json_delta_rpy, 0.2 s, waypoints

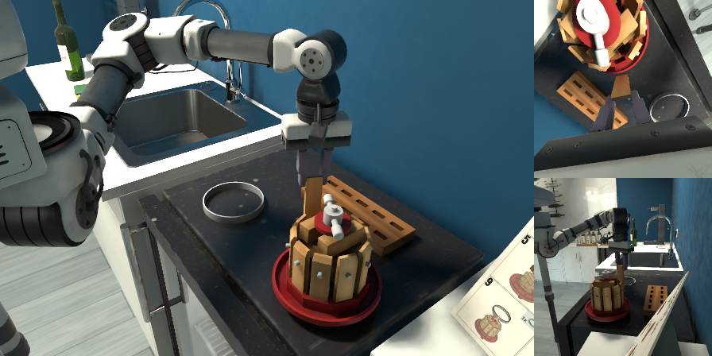R 646 -106 175, 1 0 -100, -83 56 0, 29. Base. Camera 175 -510 568, 56 63 -54, 75 -67 0

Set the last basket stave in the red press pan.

{"arm": {"position": {"x": -12.3, "y": -6.6, "z": -8.0}, "rotation": {"roll": 0.0, "pitch": 0.0, "yaw": 7.5}, "grip": 0.16}, "base": {"forward": 0.2, "left": -0.6, "turn_left": 0.0}}
